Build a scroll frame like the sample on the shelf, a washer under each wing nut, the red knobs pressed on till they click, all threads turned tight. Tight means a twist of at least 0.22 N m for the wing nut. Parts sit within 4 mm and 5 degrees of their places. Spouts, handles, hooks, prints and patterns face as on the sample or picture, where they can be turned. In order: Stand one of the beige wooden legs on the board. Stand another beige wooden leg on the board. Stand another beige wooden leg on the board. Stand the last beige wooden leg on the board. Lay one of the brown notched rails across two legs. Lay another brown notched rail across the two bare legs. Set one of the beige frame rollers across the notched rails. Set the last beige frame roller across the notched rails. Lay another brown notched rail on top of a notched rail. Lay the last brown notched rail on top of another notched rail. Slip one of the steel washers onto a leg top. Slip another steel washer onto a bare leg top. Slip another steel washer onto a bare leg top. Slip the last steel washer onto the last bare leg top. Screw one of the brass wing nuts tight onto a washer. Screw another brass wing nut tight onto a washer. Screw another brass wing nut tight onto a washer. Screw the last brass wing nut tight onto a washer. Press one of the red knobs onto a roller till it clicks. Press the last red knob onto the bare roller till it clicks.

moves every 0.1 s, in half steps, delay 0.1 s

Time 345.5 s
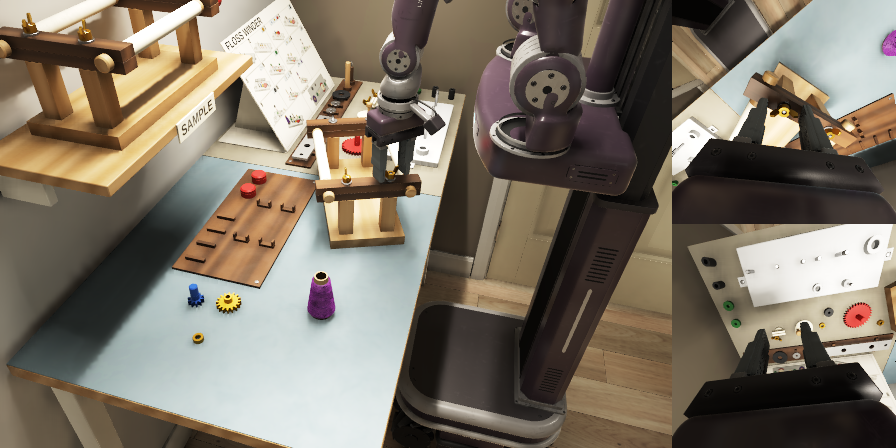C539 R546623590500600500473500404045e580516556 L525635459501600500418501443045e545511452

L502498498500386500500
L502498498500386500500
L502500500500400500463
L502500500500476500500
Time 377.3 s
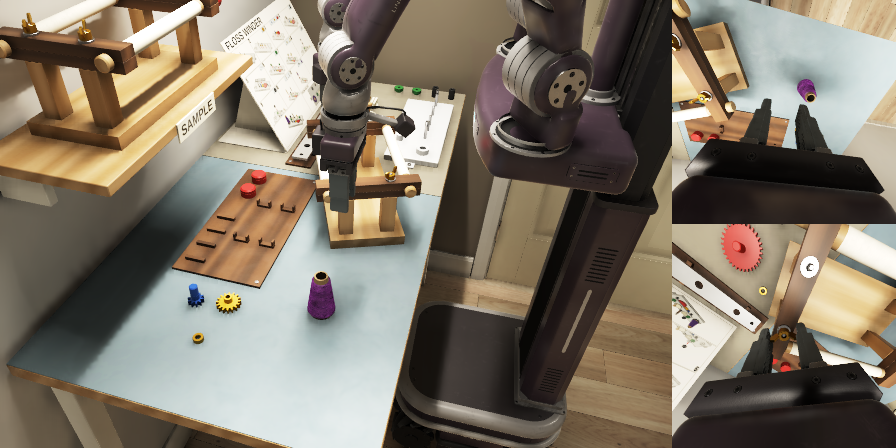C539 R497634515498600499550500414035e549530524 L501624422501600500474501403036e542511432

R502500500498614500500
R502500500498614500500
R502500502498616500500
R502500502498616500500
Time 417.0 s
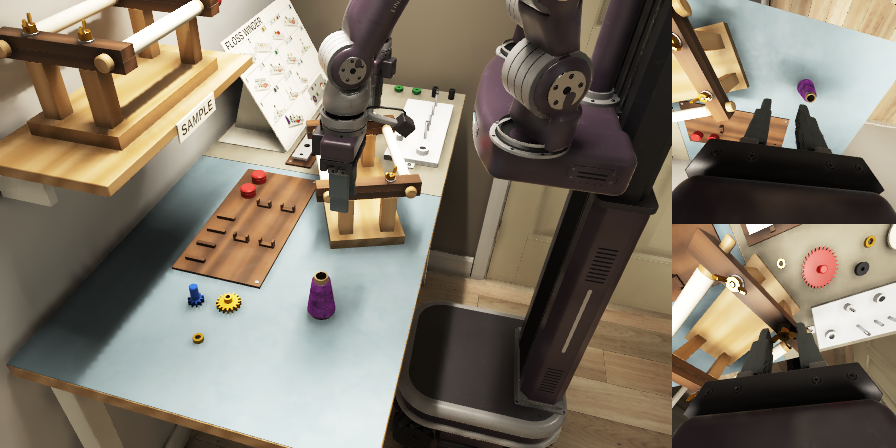C539 R518632519499600500541501591035e560520526 L501624422501600500474501403036e542510432

R502504502
R502504502
R502506502
R502508502
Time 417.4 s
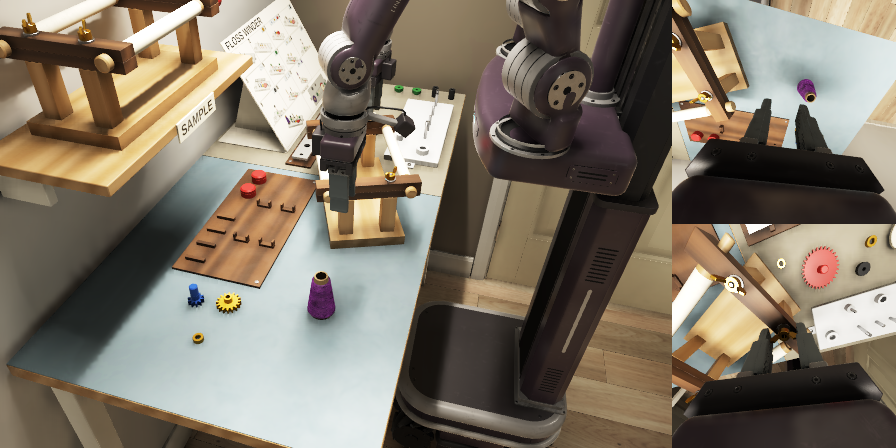C539 R518633519499600500541501591035e560520526 L501624422501600500474501403036e542510432

R504508501
R504506501
hold
R502498502500500500500
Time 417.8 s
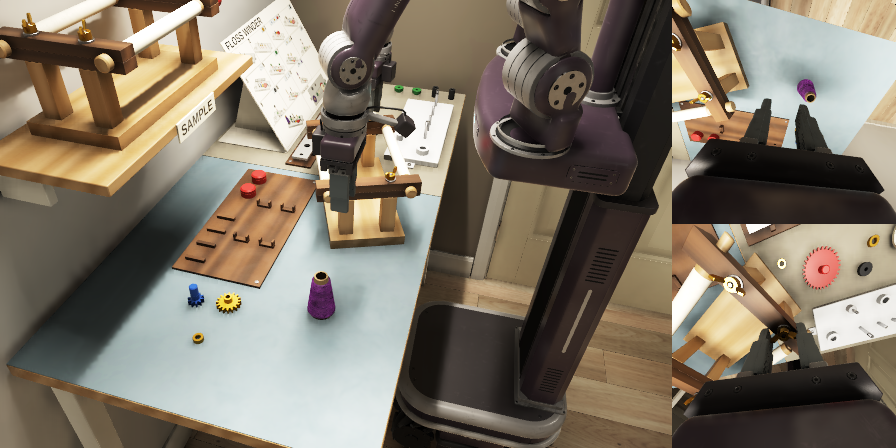C539 R518634519498600499541501591035e559521526 L501624422501600500474501403036e542510432

hold
hold
hold
hold
hold
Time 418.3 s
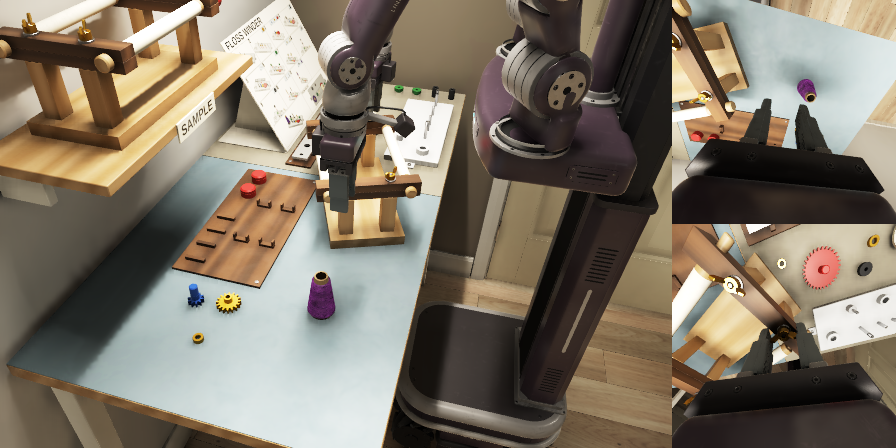C539 R518634519498600499541501591035e559521526 L501624422501600500474501403036e542510432

hold
R504500501502500500500
R504500501502504500500
R504500501500542500500
R502500502500586500500
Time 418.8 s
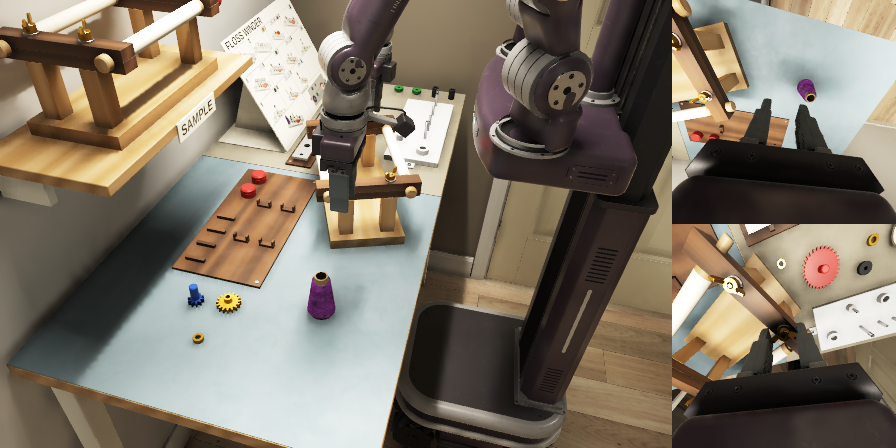C539 R518634519498600500544501590035e559521526 L501624422501600500474501403036e542510432

R502500502500610500500
R502500502498612500500
R502500502498614500500
R502500502498614502500
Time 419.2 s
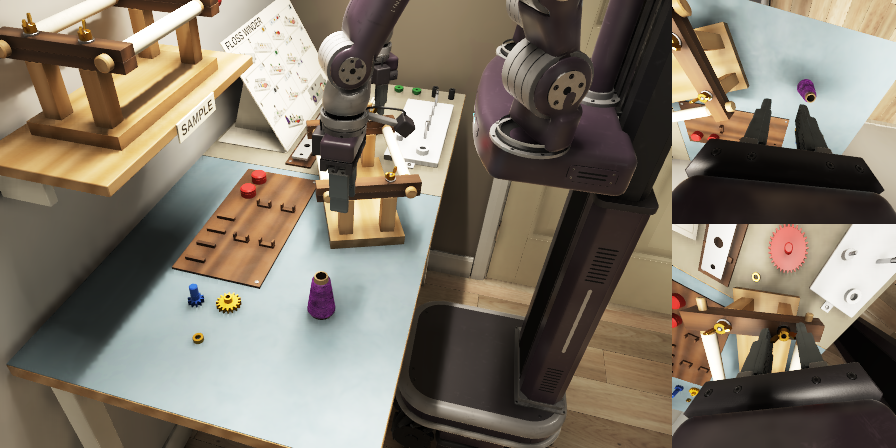C539 R518634519499600500594501533035e559521525 L501624422501600500474501403036e542510432

R502500502498616502500
R502500502498616502500
R502500502498616502500
R502500502500616502500
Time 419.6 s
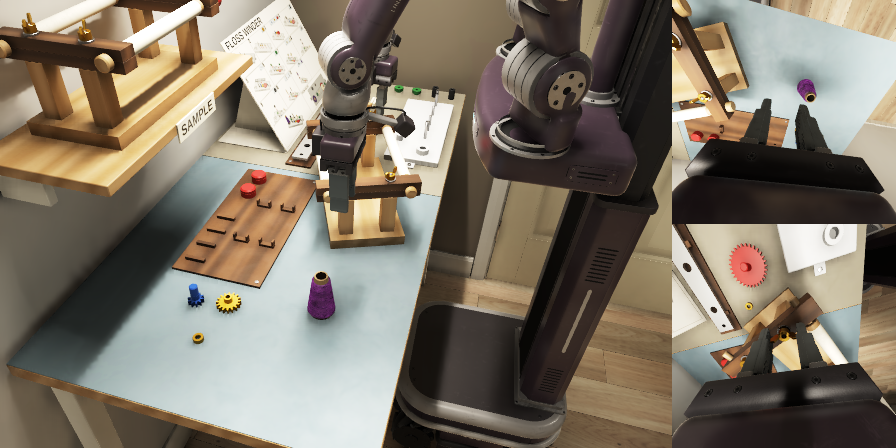C539 R518634519499600500588501452035e559521525 L501624422501600500474501403036e542510432

R502498502500614502500
R503498504500614502500
R503498504500614502500
R503498504500614502500
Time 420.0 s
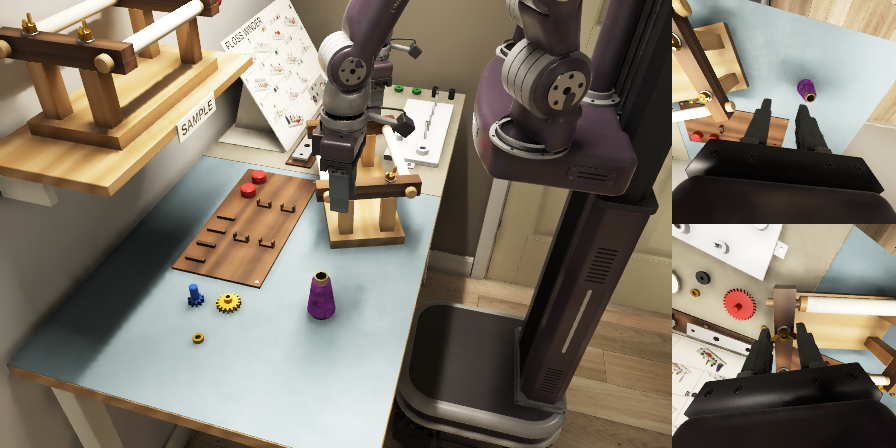C539 R518634519499600500524500403035e559521525 L501624422501600500474501403036e542510432

R503498504500616502500
R502498502498614500500
R502498502498614500500
R502498502498614502500
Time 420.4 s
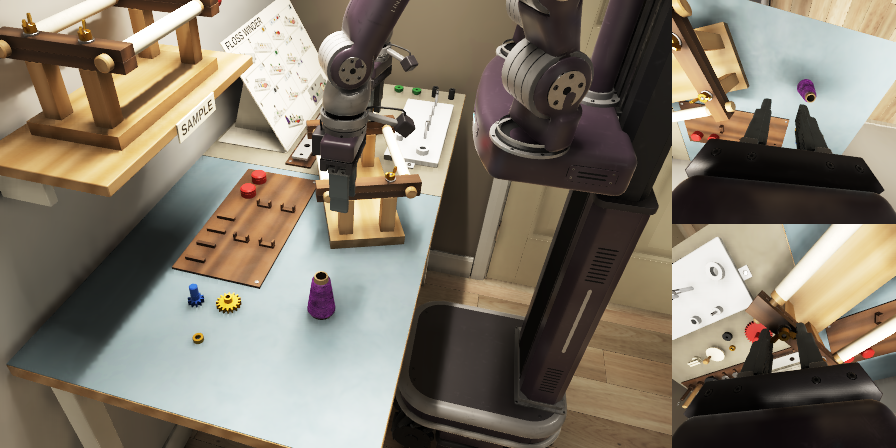C539 R518634519499600500444500417035e559521525 L501624422501600500474501403036e542510432

R502498502498614502500
R502498502498616502500
R502498502498616502500
R502498500498616502500
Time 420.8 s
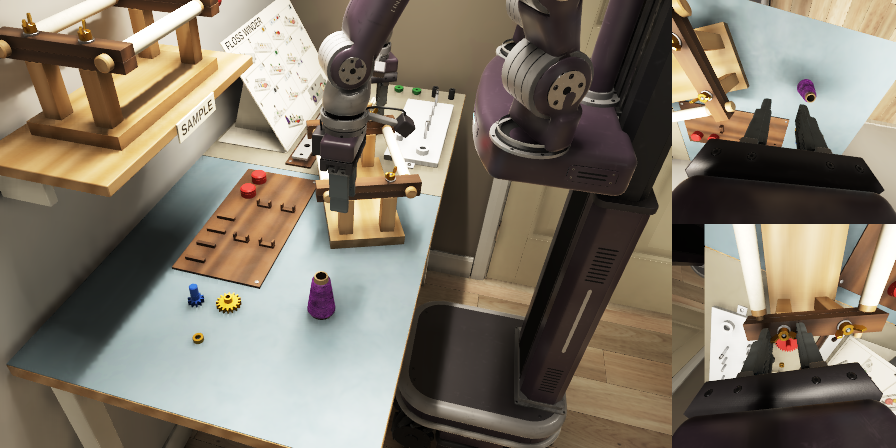C539 R518634519499600500401499486035e559521525 L501624422501600500474501403036e542510432

R502498500498614502500
R502498502499612504500
R502498502499614504500
R502498502500610502500
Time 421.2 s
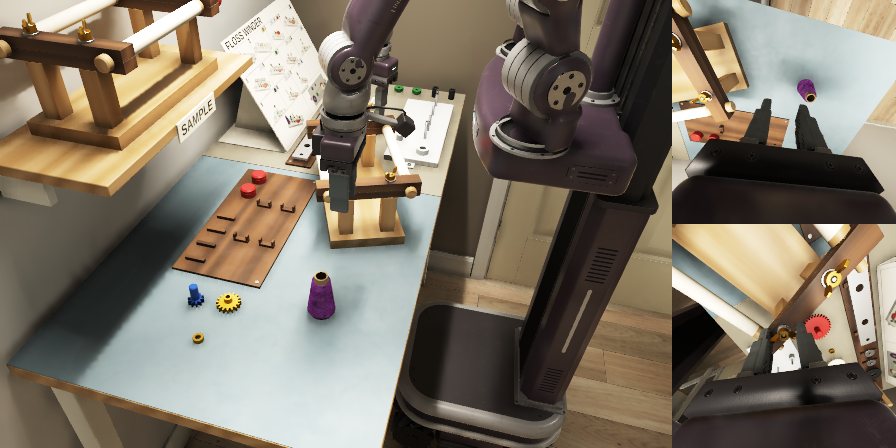C539 R518634519499600499423499564035e559521526 L501624422501600500474501403036e542510432

R500498502500572502500
R501498504500528502510
R503498504502496502500
R502498502502476500500
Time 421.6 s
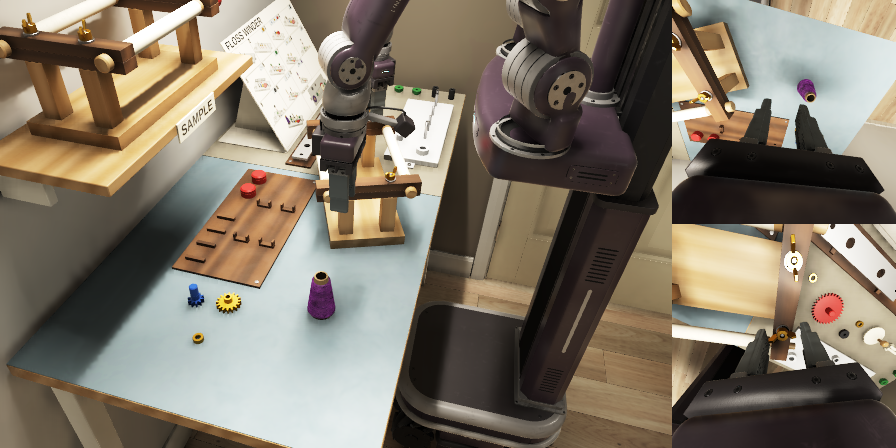C539 R518634519498600499456500590045e559521526 L501624422501600500474501403036e542510432

R502500500502440500500
R502500502502408500500
R504498501500390500500
R504498501500386500500
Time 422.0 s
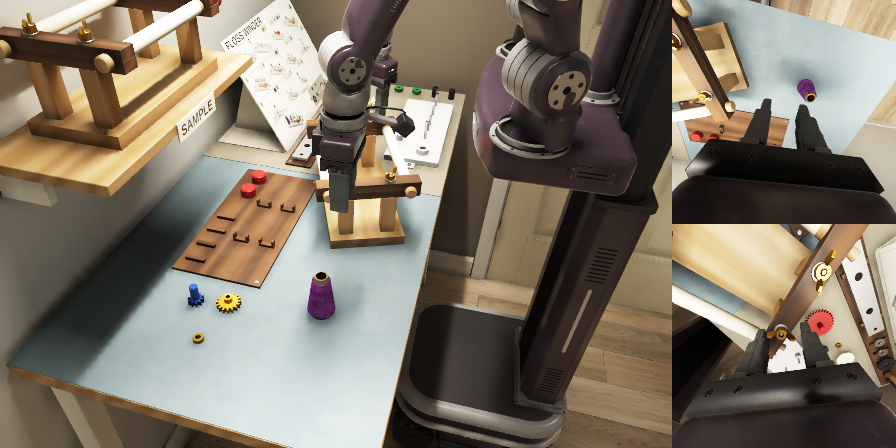C539 R518634519499600500419499558045e559521525 L501624422501600500474501403036e542510432

R502498502500386500500
R502498502502384500500
R500498500502386500500
R502500500502394500464
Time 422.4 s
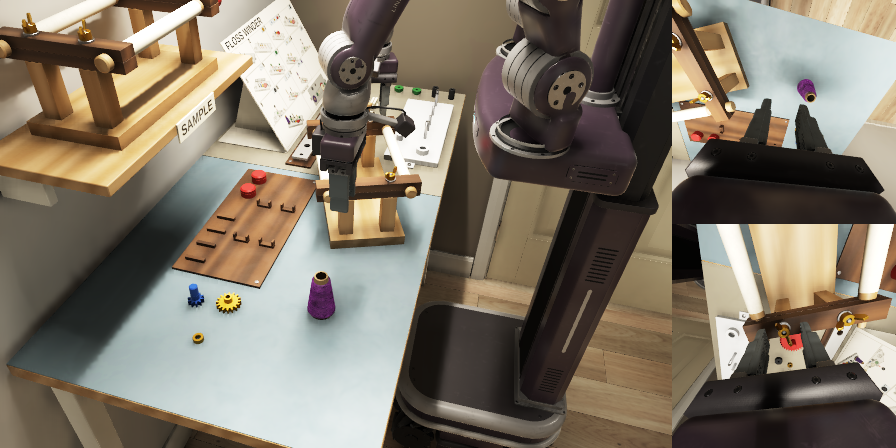C539 R518634519499600500402499479045e559521526 L501624422501600500474501403036e542510432

R502498502500464500500
R504498501498542500500
R502498502498588500500
R502498502498598500500
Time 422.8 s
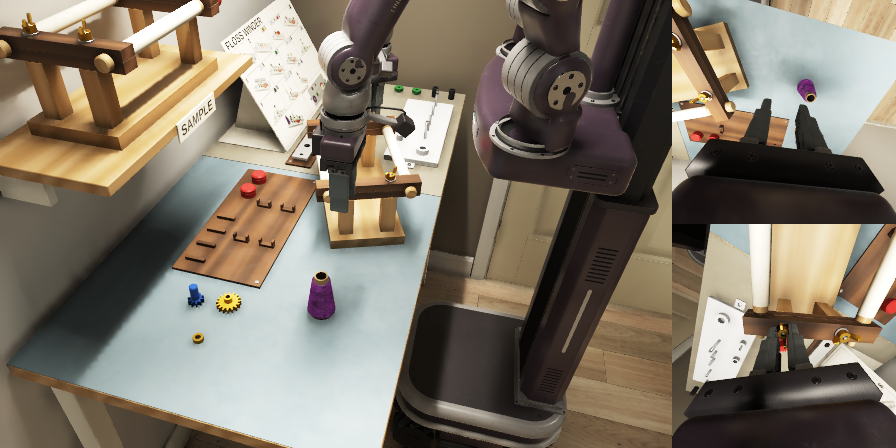C539 R518634519499600500405499470015e559521525 L501624422501600500474501403036e542510432

R502498502500598500500
R502498502500596502500
R500498500500598502500
R500498500498598502500
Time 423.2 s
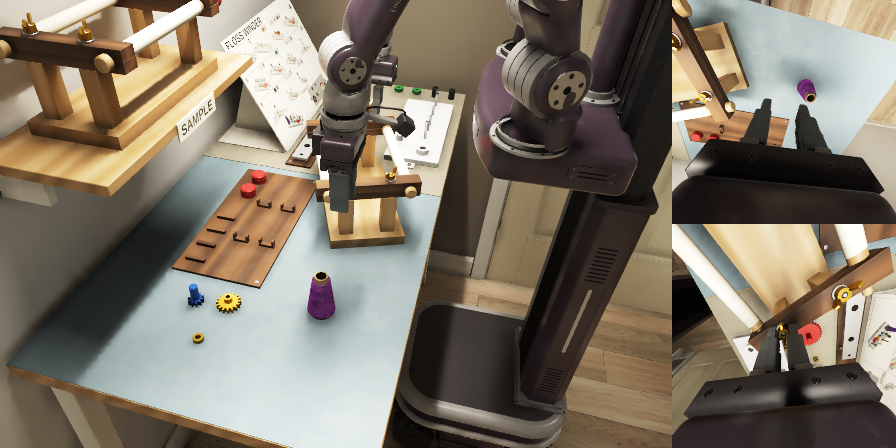C539 R518634519499600500408499539015e559521525 L501624422501600500474501403036e542510432

R500498502498596502500
R502498502498588502500
R502498502500520502500
R502498502502440500530
